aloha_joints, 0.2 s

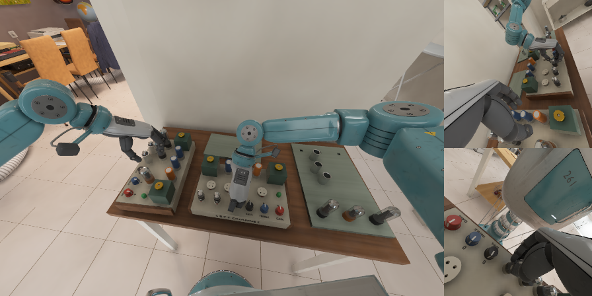R joints 91 30 -102 103 118 -71 -97, 347 -76 93, 7 8 -99, -93 36 -4, 5, tips 17 36 123, 20 52 123, 4 60 124. L joints 70 53 -53 114 88 -74 -11, 459 174 215, 1 1 -100, -43 90 0, 45, tips 15 -17 124, 21 -77 125, 4 -77 125. Torso joints 315. Base. Head -6 47. Camera 144 -9 551, 68 -7 -73, -11 -99 0
[1.221, 0.931, -0.920, 1.981, 1.529, -1.283, -0.192, 0.46, 0.015, -0.017, 0.124, 0.021, -0.077, 0.125, 0.004, -0.077, 0.125, 1.592, 0.526, -1.781, 1.796, 2.059, -1.246, -1.689, 0.06, 0.017, 0.036, 0.123, 0.020, 0.052, 0.123, 0.004, 0.060, 0.124, 0.315, 0.000, 0.000, 0.000, -0.108, 0.812]

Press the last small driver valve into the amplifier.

[1.221, 0.930, -0.920, 1.978, 1.529, -1.283, -0.194, 0.47, 0.016, -0.017, 0.124, 0.021, -0.077, 0.125, 0.004, -0.077, 0.125, 1.578, 0.520, -1.786, 1.782, 2.047, -1.244, -1.696, 0.00, 0.017, 0.046, 0.119, 0.020, 0.049, 0.122, 0.004, 0.057, 0.123, 0.315, 0.000, 0.000, 0.000, -0.108, 0.812]
